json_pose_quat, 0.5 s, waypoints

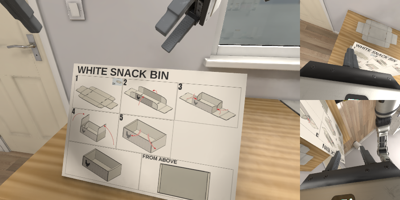R 397 -17 1120, -29 63 -72, -85 18 50, 60. L 436 244 1138, 58 0 -82, 1 -100 0, 0. Base. Camera 131 3 1143, 87 3 -48, 4 -100 0
{"right": {"position": [0.397, -0.017, 1.120], "rotation": [0.063, -0.523, 0.765, 0.370], "gripper": 0.060}, "left": {"position": [0.436, 0.244, 1.138], "rotation": [0.001, -0.953, -0.003, -0.303], "gripper": 0.000}, "base": [0.000, 0.000, 0.000]}

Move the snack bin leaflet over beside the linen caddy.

{"left": {"position": [0.436, 0.243, 1.138]}, "base": [0.008, 0.000, 0.031]}
